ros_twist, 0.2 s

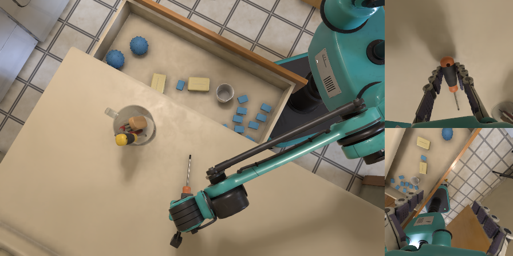R 496 -295 1135, 0 0 -100, -34 -94 0, 116. L 759 305 954, 6 8 -100, 92 -38 3, 32. Camera 703 182 1951, -4 -11 -99, -96 29 0

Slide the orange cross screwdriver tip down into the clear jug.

right_twist: {linear: {x: -0.003, y: -0.002, z: 0.001}, angular: {x: 0.00, y: 0.00, z: 0.00}}
right_gripper: {position: 0.116}
left_twist: {linear: {x: -0.013, y: -0.027, z: 0.222}, angular: {x: 0.52, y: -0.42, z: -0.18}}
left_gripper: {position: 0.022}
